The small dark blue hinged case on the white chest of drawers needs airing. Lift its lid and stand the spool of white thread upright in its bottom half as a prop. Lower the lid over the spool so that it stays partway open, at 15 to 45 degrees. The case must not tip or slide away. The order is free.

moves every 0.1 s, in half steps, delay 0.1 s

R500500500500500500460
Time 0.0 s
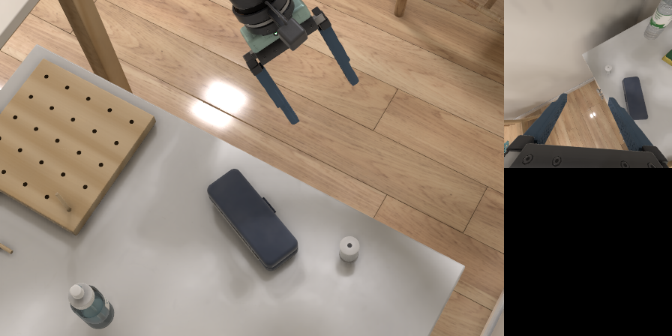C567 R505750376542585468415524453080e496715467

R506510500496508502460
R516526501490522505460
R520536503487530509460
R518536503487534509460
R516534499487534509500
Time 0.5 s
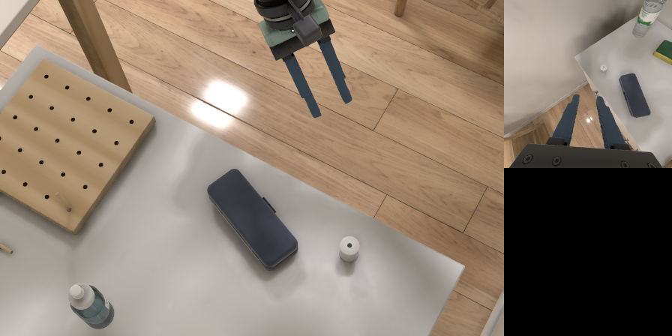C567 R509756376529584454406516470019e502711479

R512532499487534509500e547474547
R508530498487534509500e566468536
R504528496487534509500e579464523
R500524494487534509500e588460509
R498522492490534507500e597454494
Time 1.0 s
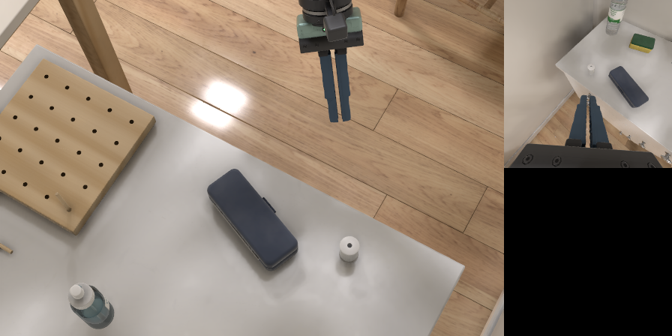C567 R510765376505579439400506500005e520703488

R494522492490534507500e600446476
R491520489490534507500e599440460
R487518487490534507500e596438442
R483516487492536508500e587436425
R479512485492536508500e571436412
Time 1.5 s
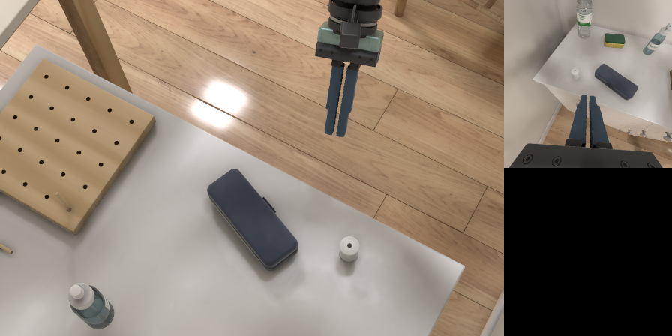C567 R508770373479573435405501532005e546687475

R477510483492536508500e554442403
R477508487494530506500e533458418
R482504493498518502500e515476447
R488502495498512502500
R490502495498510502500
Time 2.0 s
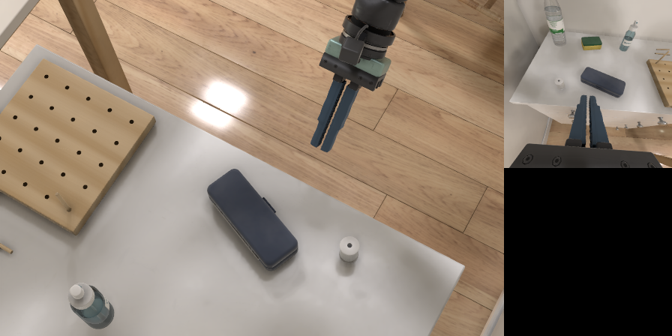C567 R503772369461569439415499553005e555677457

R492502496498510500500
R492502492498510502500
R490502493498510502500
R483504491498516502500e498498474
R471504486498526502500e492502461
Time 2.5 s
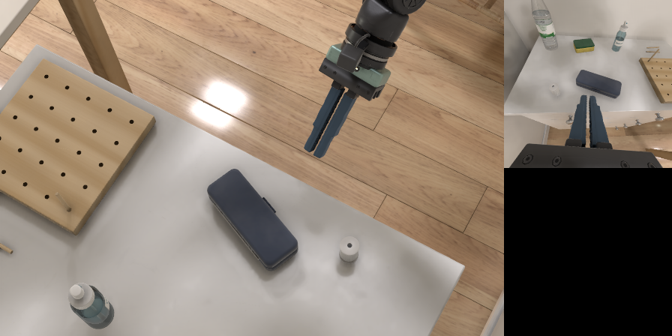C567 R500772367454567441421500561005e555675450

R457504479498536504500e485502443
R453506477498540504500
R465502482498528502500
R484498493498512500500
hold
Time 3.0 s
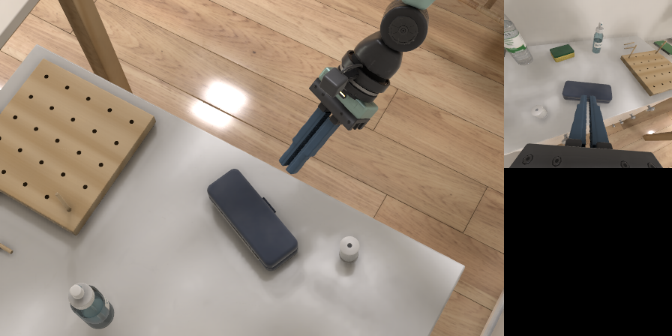C567 R491773363439565454439500580005e552675438

hold
hold
R500506500
R500518500e500518500
R500534500e500534500
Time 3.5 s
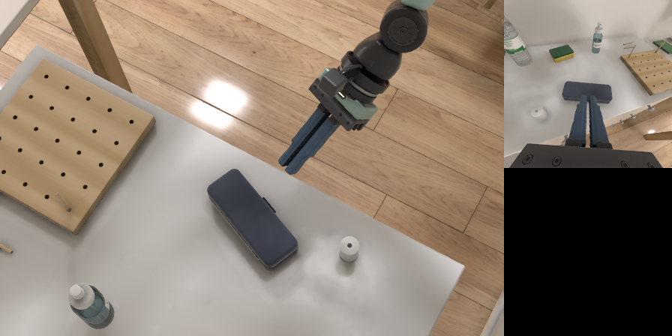C567 R492775363439564453439500579005e551677438

R500546500e498546500
R500550500e496548500
R500544500e498544500
R500540500e500540500
R500536500e502536500
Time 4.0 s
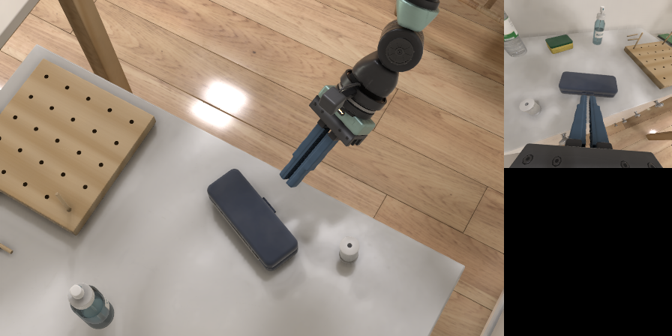C567 R492787363439564453439500579005e551690438

R500526500e506528498
hold
hold
hold
hold
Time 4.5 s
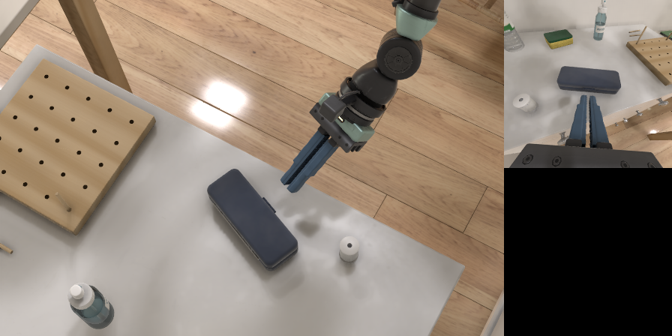C567 R492790363439564453439500579005e552693438

hold
R492514496
R487530491
R483534489
R483532489
R483524489
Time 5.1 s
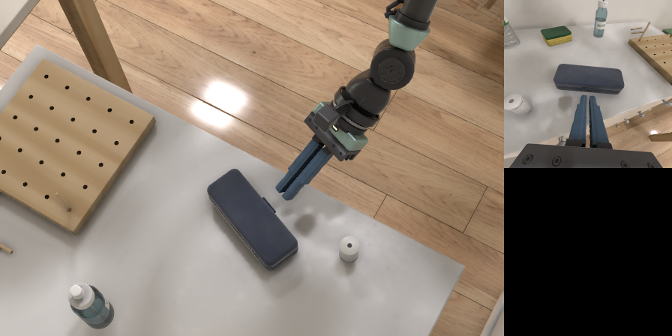C567 R489796361439564453439500579005e547699436

R485514489
R487506489
R489502489
R492500494
hold
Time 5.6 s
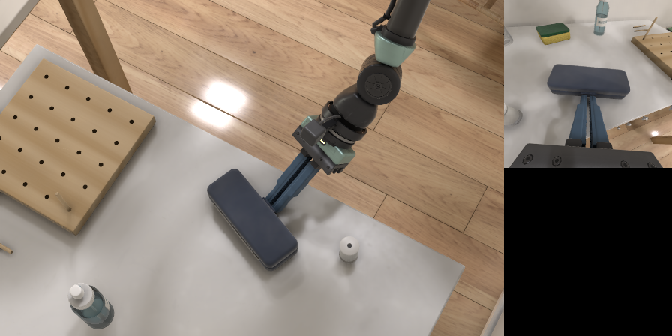C567 R485799358439564453439500579005e544701433

hold
hold
R500494500
R500486498
R498478498
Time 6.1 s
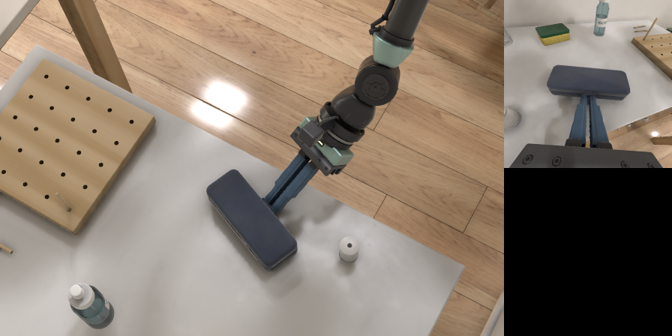C567 R485798358439564453439500579005e545700433

R496472496
R494470496
R490472493
R490480493
R494486496
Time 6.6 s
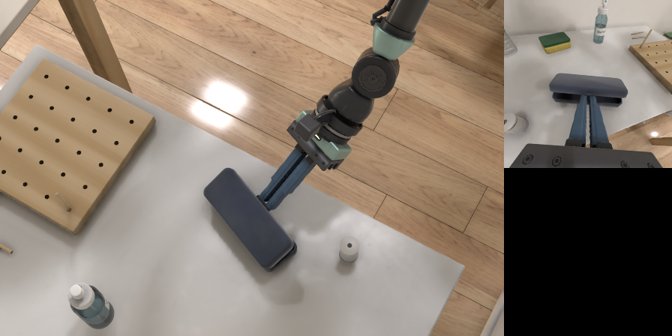C567 R483791357439565453439500579005e548694431

R500498500
R506508504
R502514502500498502500
R496514496
R490510493500500500500
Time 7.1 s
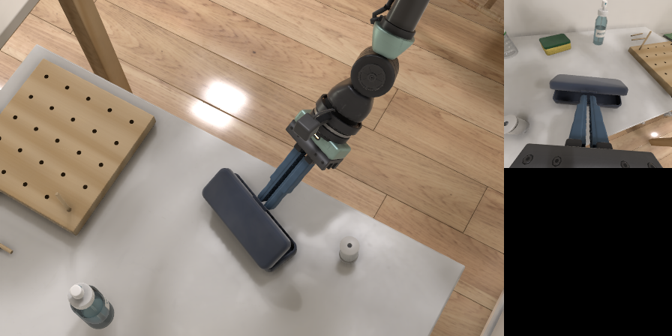C567 R483792357439564453438500579005e547696431

R489506491
R489498491498500502500
R490488491498500504500
R489482491496500504500
R487480489496500506500
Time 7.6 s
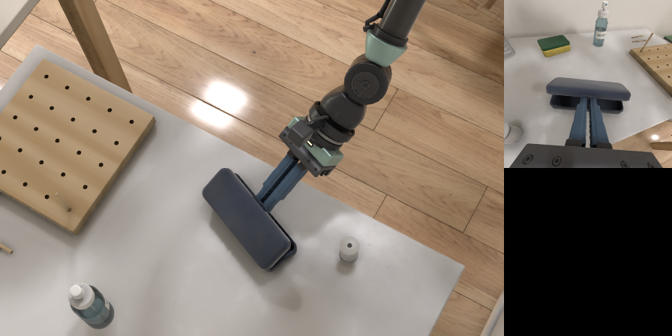C567 R480791354438562452439500579005e546697431

R485482489496500506500
R485484489498500504500
R487488489498500502500
R489490491
R490494493
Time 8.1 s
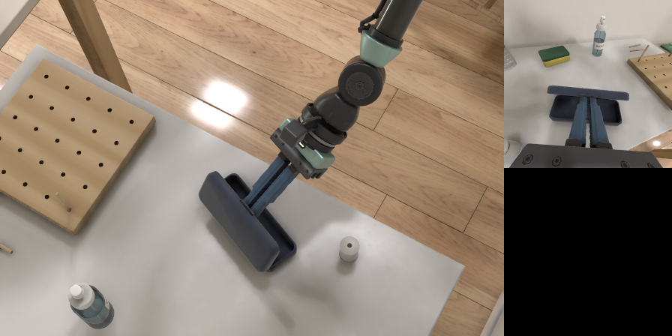C567 R476787351436559450439500579005e545698430

R494496496
hold
hold
hold
R517500511502496500540
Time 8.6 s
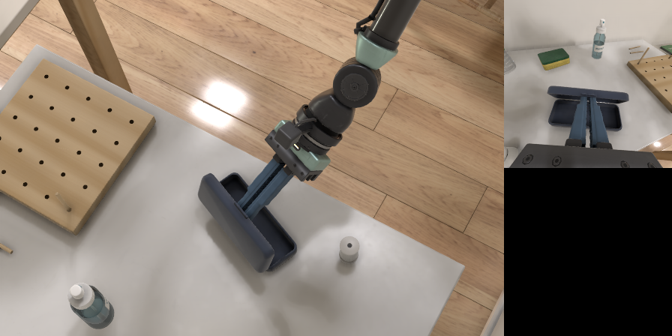C567 R475786351436559450439500579005e545697429

R537500520502492500540
R559500514504486498535
R574500500504478496500
R577498491506476494500
R573498488506476494500
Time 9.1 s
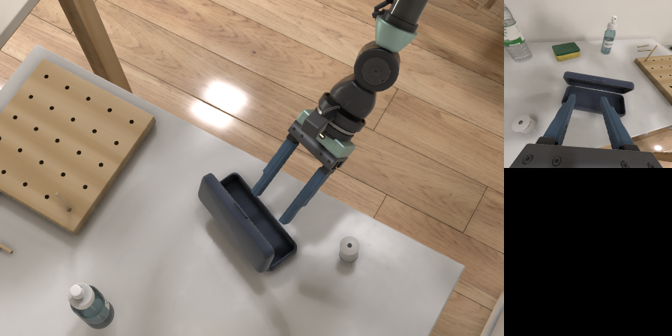C567 R489786353444562444429499570048e551694437

R567500486506476494500
R547500489504482496500e507498512
R531500492502488498500e505500514
R524498493502490498500e503502510
R522498493504490498500e504498508
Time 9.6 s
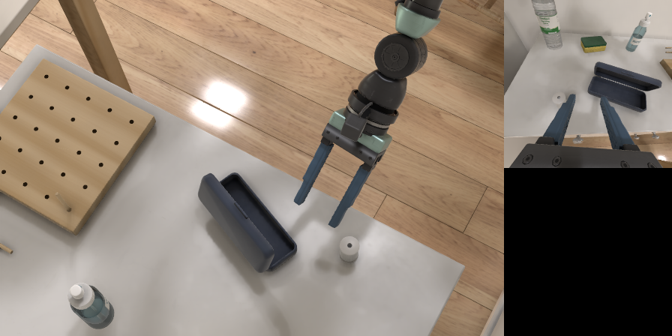C567 R503786350457566439418499557048e553692439

R522498493504490498500e502500508
R524498493502490498500e501504510
R524500493502490498500e499510512
R531502492504486498500e494526530
R547500485506480496500e481552553
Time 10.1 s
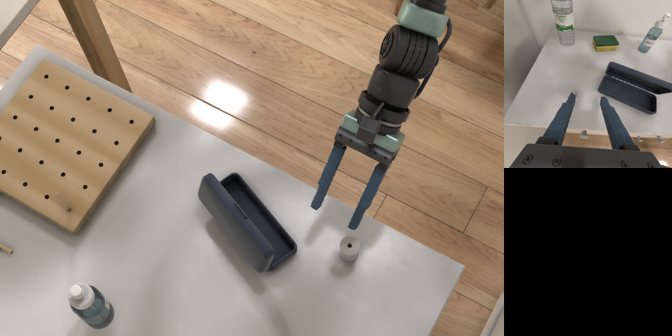C567 R509785348463568437413499550048e553695444

R547498487504480496500e477552551
R526500494
hold
R500500498500500498500
hold
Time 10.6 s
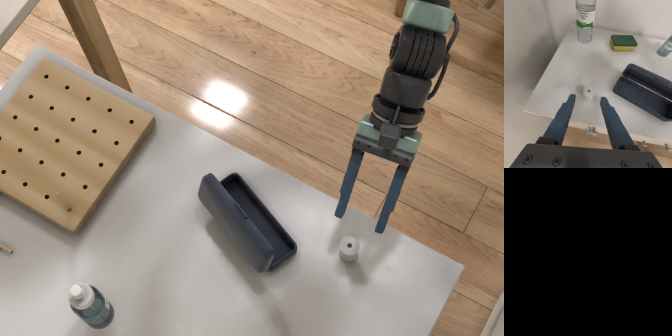C567 R516785346471571435408500540048e550701450

hold
hold
R493514490e487516491
R487526477e473530482
R484530473
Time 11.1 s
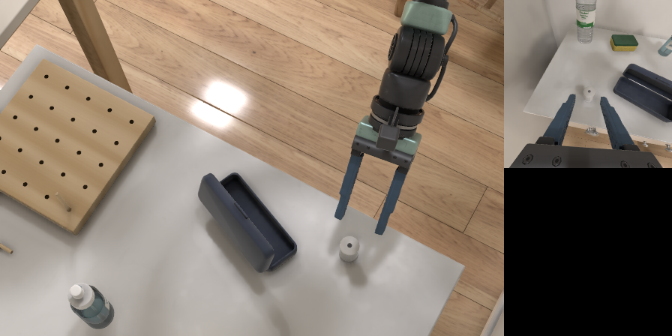C567 R515787345471571435409500540048e547704448

R488528473
R491526477
R493522482
R495512488
hold
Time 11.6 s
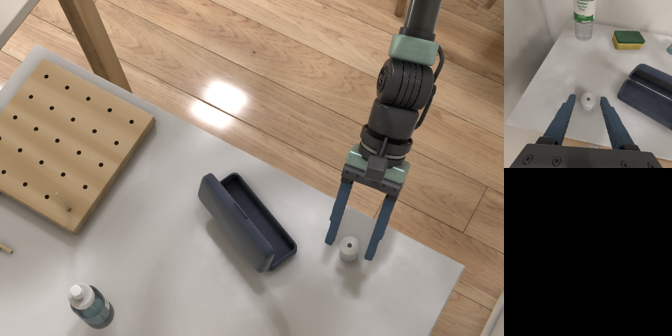C567 R512794338471571435409500540048e543707441

hold
hold
R500500500500500500475
hold
hold
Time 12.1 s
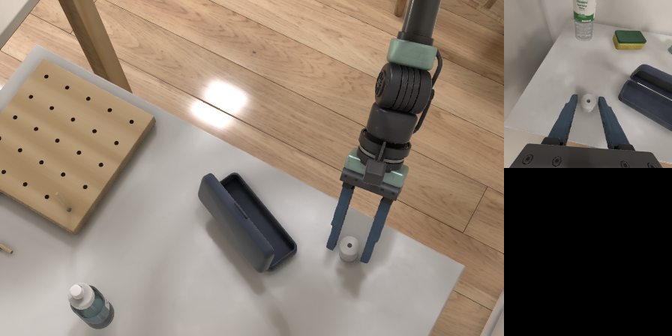C567 R512794338472571435408500540027e543707441

hold
hold
R500500500500500500494
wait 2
R496480506500502500500
R487462511500508500500
R472464524500520500500e517488521
R456474537500530502500e513494521
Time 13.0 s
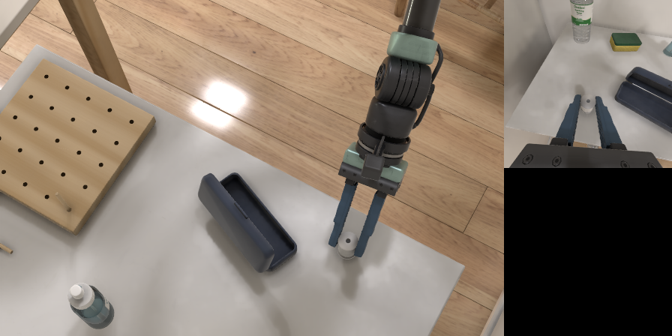C567 R510789340469571436410500544027e545705444

R443482545500534502500e505504524
R441488547500536500500e499506520
R437492550500536500500e499504514
R435498554500534500500e501502510
R443502549500528500500
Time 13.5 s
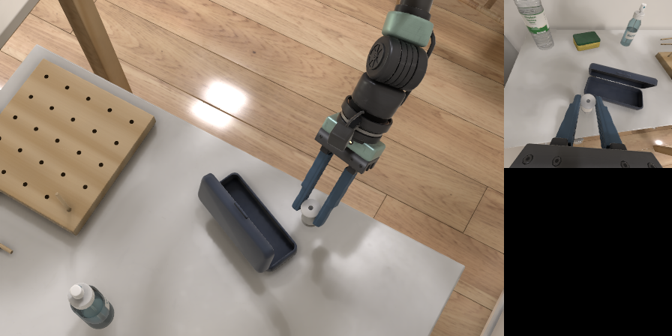C567 R495785353450571450429500571027e546706449

R454504539502522500500
R475502523502512500500
hold
R500500500500502502500
hold
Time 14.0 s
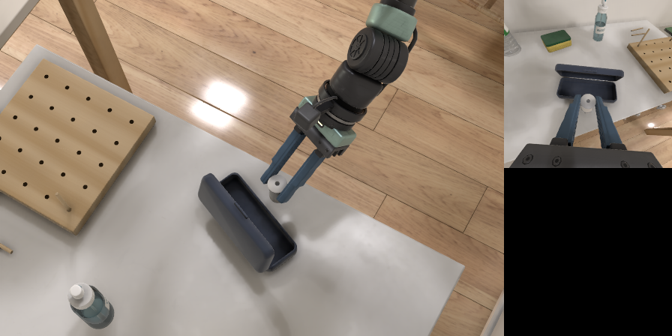C567 R486786359444571457439500579027e546706449

hold
R487502489
R471504478
R464506474500498498500
R466508472
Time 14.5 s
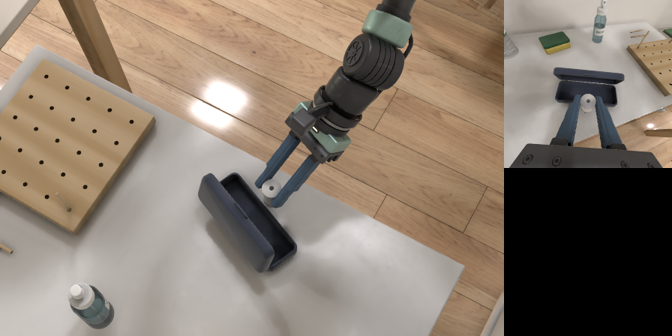C567 R482786356443570458440499580027e544707444

R471512476
R479516485
R489518491
R494518496
R498518498
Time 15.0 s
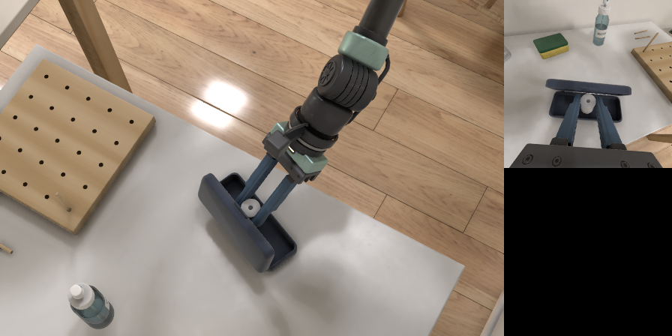C567 R477790352444571457439500579027e540709439

R500516500
R500510500
hold
hold
R500500500500500500519
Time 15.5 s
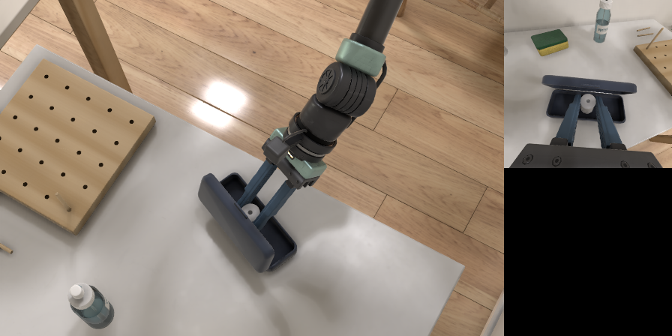C567 R476793351444571457439500579027e538711439

hold
hold
hold
hold
hold
R511488509
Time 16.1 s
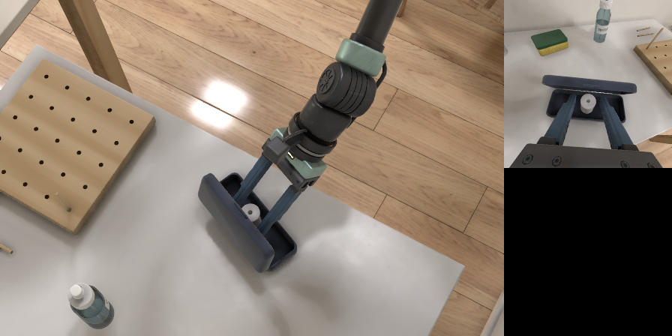C567 R476793351444571457439500579046e538711439

R521472517
R525458518e528480528
R519448513
R502446500e519482511
R483450489e502500502
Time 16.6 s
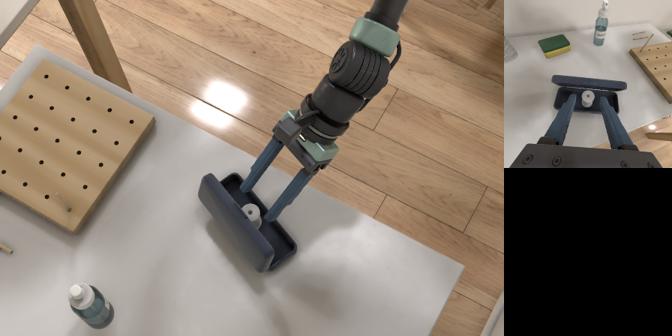C567 R481783355444571457439500579046e545705444

R469464478e489510487
R464484472
R462498472
R464506474
R473516480
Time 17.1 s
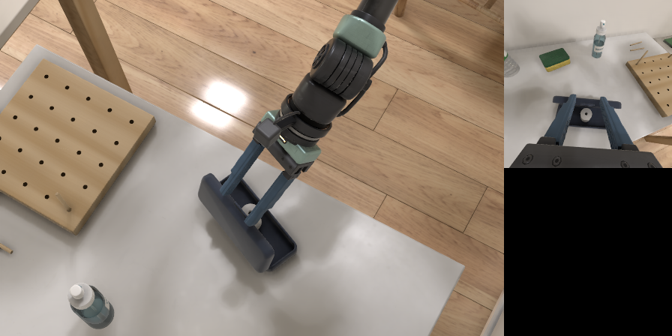C567 R472777348444571457439500579046e541708438

R487520489
R494514496
hold
hold
hold
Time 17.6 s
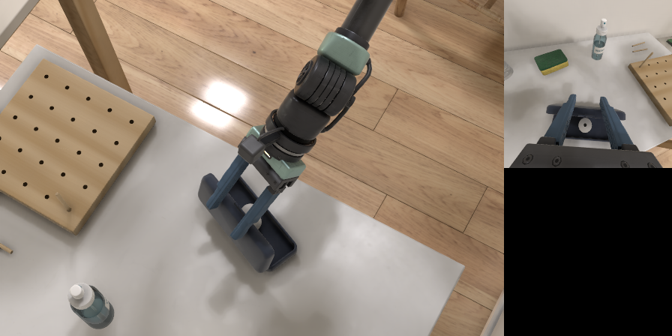C567 R469780346444571457439500579046e539709436

R510504507
R519510513
R523512517
R523514517
R521514517
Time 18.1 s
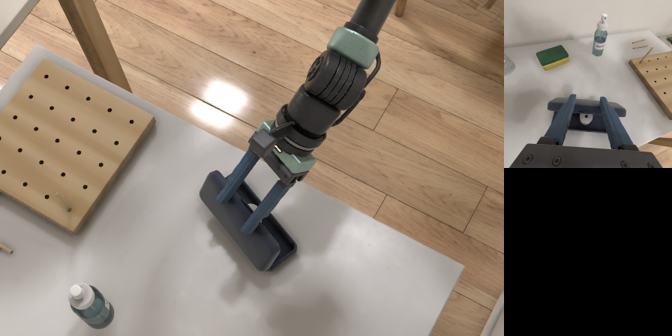C567 R474782349444570457439500579046e540709440

R519514515
R513510511
R510508507
hold
R502504502
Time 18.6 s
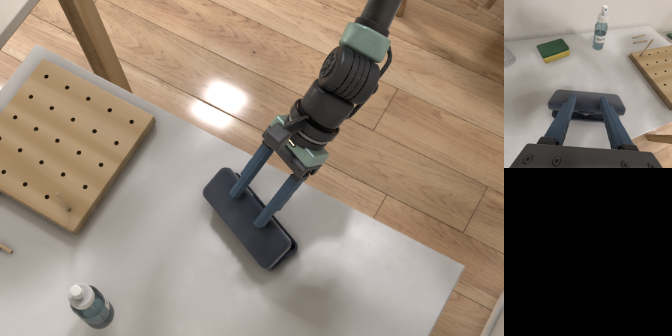C567 R477785352444570457439500579046e541709442

hold
hold
hold
R508482504500500500534
R515462511
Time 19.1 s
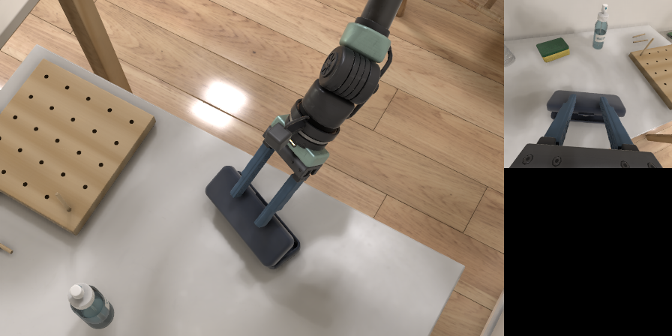C567 R478784353444571457439500579053e542708443

R527452520e528478530
R538452530e521488549
R550452537e516494567
R554452541e508500573
R548460537e504498562
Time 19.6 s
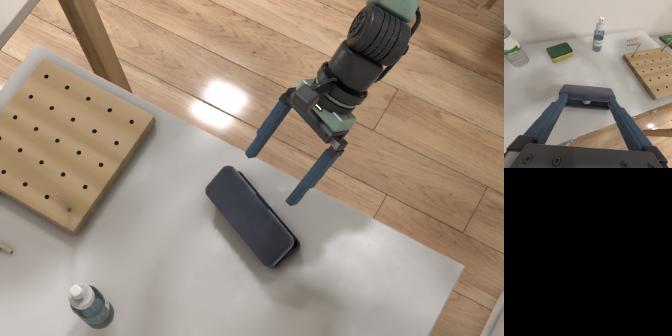C567 R489771361444571457439500579080e547705458

R536470528e501498544
R519484515e499500524
hold
hold
hold
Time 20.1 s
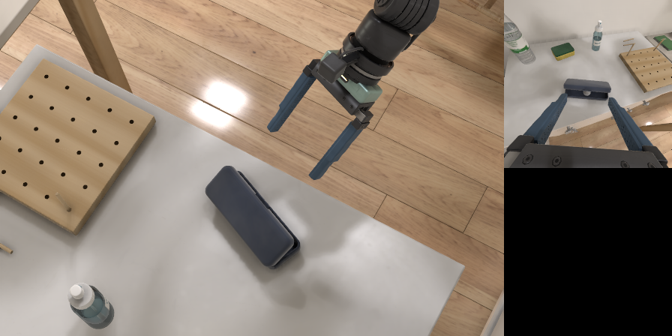C567 R494766365444571457439500579080e547705464

R500500500
hold
hold
hold
hold
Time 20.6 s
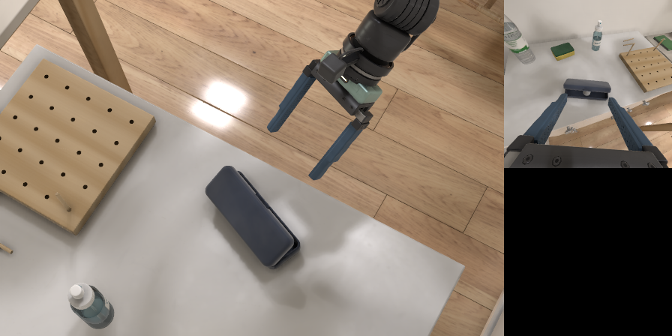C567 R494766365444571457439500579080e547705464

hold
hold
hold
hold
hold
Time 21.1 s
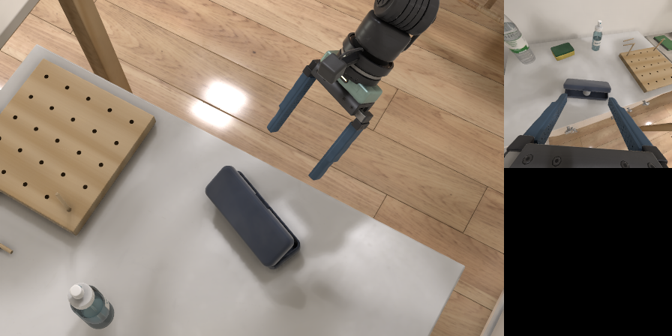C567 R494766365444571457439500579080e547705464

done
